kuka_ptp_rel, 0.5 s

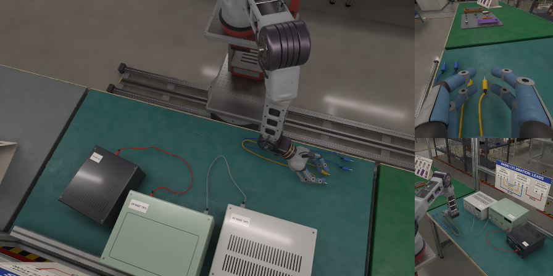R joints -27 71 102 -56 -57 96, 660 446 58, 15 86 -48, 99 -17 0, 25, tips 18 -20 147, 18 20 147, -18 20 147, -18 -21 147. Torso joints 564. Base. Camera 1059 192 1092, -37 -17 -91, -31 95 -6

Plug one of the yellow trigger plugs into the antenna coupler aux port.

PTP_REL {A1 -0.10, A2 3.65, A3 -3.91, A4 -1.18, A5 0.05, A6 0.43}
GRIP(19.9)
SET_index({index_x 0.0, index_y 0.4, index_z 0.1})
SET_middle({middle_x 0.0, middle_y 0.4, middle_z 0.1})
SET_ring({ring_x 0.0, ring_y 0.2, ring_z 0.1})
